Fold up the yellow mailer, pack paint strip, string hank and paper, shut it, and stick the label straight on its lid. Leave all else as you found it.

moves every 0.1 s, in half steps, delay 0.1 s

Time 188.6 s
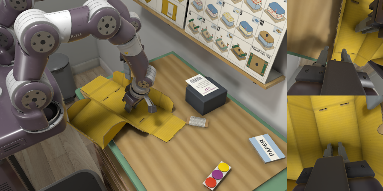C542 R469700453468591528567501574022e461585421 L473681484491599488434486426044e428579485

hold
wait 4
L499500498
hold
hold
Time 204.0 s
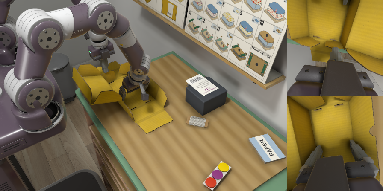C542 R470700475478591535585500553092e457587432 L444685499502600501414502448000e411567489

hold
hold
hold
L493506497
L479500487
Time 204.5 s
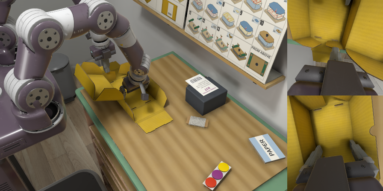C542 R470700475478591535585500553092e457587432 L445685499502600501414502448000e412567490

L464488478
L460476476
L472466483499500503530
L504472502
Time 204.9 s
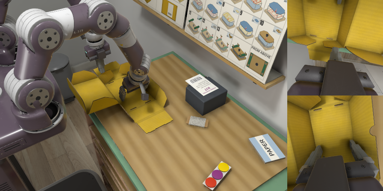C542 R470700475478591535585501553092e457587432 L439682496502600501414502448000e408563487

L534486518498500504540
L551496529496500505531
L554500531498500504540
L549500527498500501524
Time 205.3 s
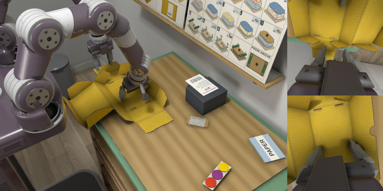C542 R470700475478591535585500553092e457587432 L444678499499600499414499448062e408563489

L542500523498500501500
L524500515
hold
hold
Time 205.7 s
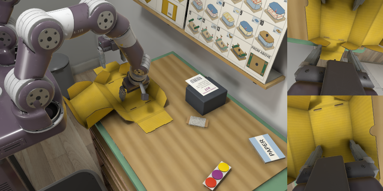C542 R470700475478591535585501553092e457587432 L453679504498600498414497448086e413567492

hold
L486502490504500495500
L474506483506500491500
L481510486504500492500
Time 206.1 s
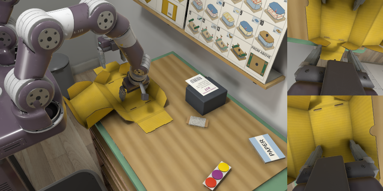C542 R470700475478591535585501553092e457587432 L452679503499600499414499448086e412566491

L494514494
L499516498
L501514502
L510514508502500499500
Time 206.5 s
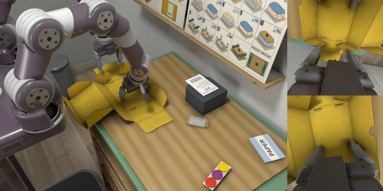C542 R470700475478591535585500553092e457587432 L449682501503600501414503448085e412566490

L519514511
L517518511496500505500
L509522506493500512500
L504520502494500509500
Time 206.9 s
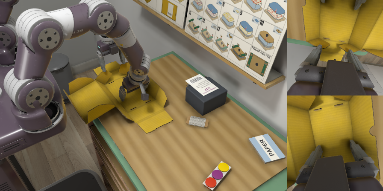C542 R470700475478591535585500553092e457587432 L452682503501600500414500448085e414568491

L500518500499498503488
L503518501499498503500
L503518501498500504484
L503520501
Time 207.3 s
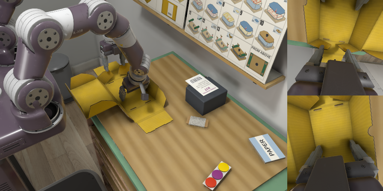C542 R470700475478591535585500553092e457588432 L453684503496600498415496448071e417571492

L503518501498500501489
L504520499500500500500
L504516499502500496489
L504520499504500492500
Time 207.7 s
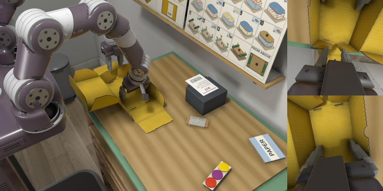C542 R470700475478591535585500553092e457588432 L454685503496600497415495448043e418572493

L502516499504500492491
L502520499504502495500
L500516500502500499494
L499516498
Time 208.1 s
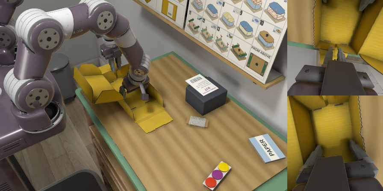C542 R470700475478591535585500553091e457587432 L455687503502600501415502448014e417572492

hold
hold
R499492498499500498476
R501470497495500496460
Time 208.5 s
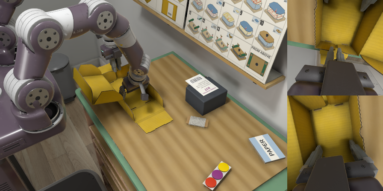C542 R470700474478591535585501552091e457587431 L455687503502600501415503448013e417572492

R511454495486500490463
R514452486474500483469
R518454483468500481500
R520456484466500482479
